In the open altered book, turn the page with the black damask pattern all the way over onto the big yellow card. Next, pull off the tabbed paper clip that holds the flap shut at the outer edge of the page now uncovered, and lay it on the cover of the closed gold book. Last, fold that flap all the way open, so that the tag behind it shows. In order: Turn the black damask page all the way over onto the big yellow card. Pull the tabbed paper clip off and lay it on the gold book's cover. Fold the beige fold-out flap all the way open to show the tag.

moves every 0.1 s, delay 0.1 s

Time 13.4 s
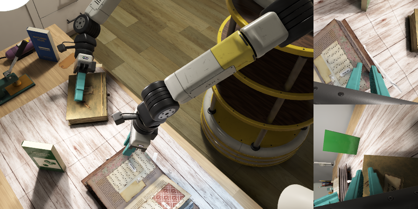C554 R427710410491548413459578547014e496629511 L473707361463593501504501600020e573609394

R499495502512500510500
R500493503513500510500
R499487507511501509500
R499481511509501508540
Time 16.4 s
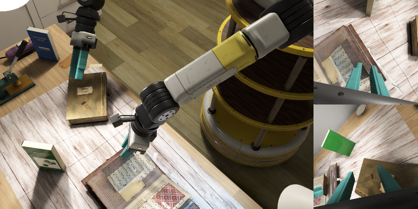C554 R427693422479565427445554564055e498598518 L473702357462593501501500600020e574609393

L505495497
hold
hold
L505497497500496500500
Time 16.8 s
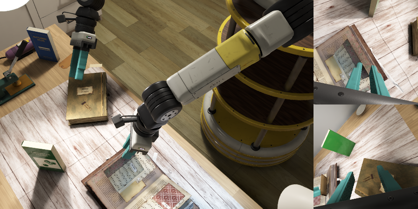C554 R427693421479565427445554564055e498598518 L474701356462593500500500600020e575608393

L508494494500491500500
R502498500 L511492490500487500500
L512492488500484500500e504487499
L513492487500483500500
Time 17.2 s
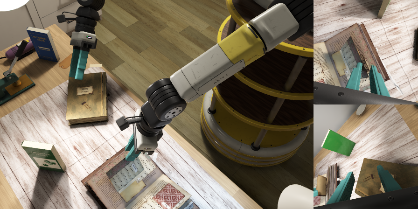C554 R427693421479565427445554564055e498598518 L478699352463593493482500598020e576601392

L514493487501483501500
L514495487502482501500
L513497487502482502500
L512500489503483502500
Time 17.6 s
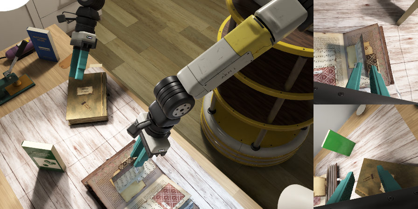C554 R427693421479565427445554564055e498598518 L483697346464592486456497590020e578594393

L511501489504483502500
L511505488504484502500
L512508486505486503500
L514512484506490504500
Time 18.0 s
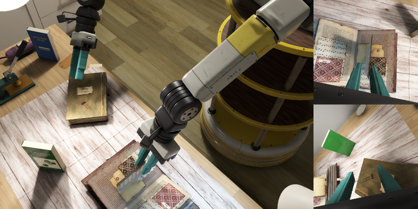C554 R427693421479565427445554564055e498598518 L487699341464592483437489577020e579594392

L515515483506494505500
L515518484505497505500
L514520486504499504500
L511520490503500503500
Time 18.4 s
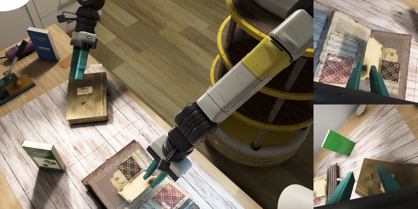C554 R427693421479565427445554564055e498598518 L493707334459591488433480572020e585601384

L508516493503500503500
L507507494
L507497495501500501540
L507486499
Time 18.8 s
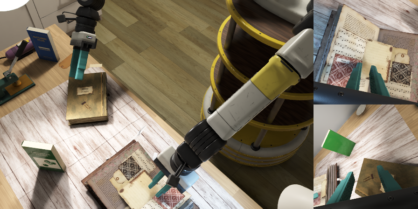C554 R427693421479565427445554564055e498598518 L496711331457590491434476571020e589605380

L508476503
L509467509
L511464514
L511468516
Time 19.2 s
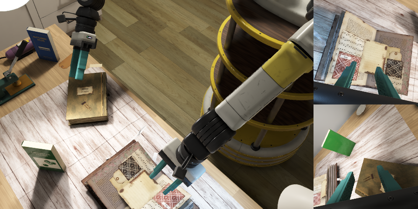C554 R427693421479565427445554564055e498598518 L500699334457590491434475571060e593591381

L509475514
L505486508
hold
hold
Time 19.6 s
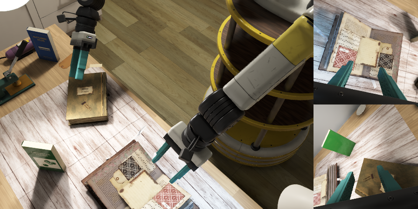C554 R427693421479565427445554564055e498598518 L502692338457590491434475571060e595583383

hold
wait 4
L500499501
hold
hold
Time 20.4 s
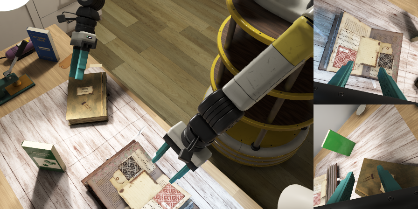C554 R427693421479565427445554564055e498598518 L501692338457590491434475571060e595583383

hold
hold
hold
hold
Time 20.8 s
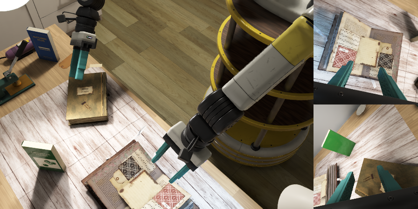C554 R427693421479565427445554564055e498598518 L501692338457590491434475571060e595583383

hold
hold
hold
hold
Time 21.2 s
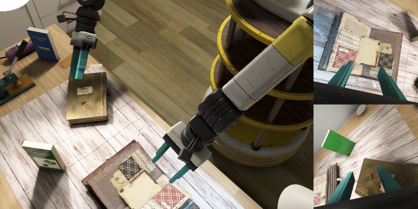C554 R427693421479565427445554564055e498598518 L501692338457590491434475571060e595583383

done
